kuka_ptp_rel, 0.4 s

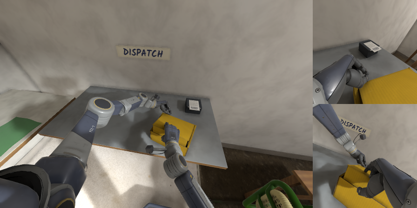R joints -24 2 -20 106 -43 -49 62, 483 35 146, 53 28 -80, 85 -10 52, 35, tips 15 12 124, 15 81 125, 7 44 74, -10 40 66, -21 39 60. L joints 10 76 -122 25 -1 44 146, 675 17 100, -25 -65 -72, -94 35 0, 0, tips 15 -40 122, 19 -50 125, 6 -44 68, -10 -41 61, -22 -40 55. Torso joints 619. Base. Head 10 42. Camera 116 15 687, 73 13 -67, 17 -98 0

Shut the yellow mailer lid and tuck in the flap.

R: PTP_REL {A1 -0.40, A2 0.72, A3 -0.33, A4 0.32, A5 2.14, A6 -3.72, A7 -1.53}
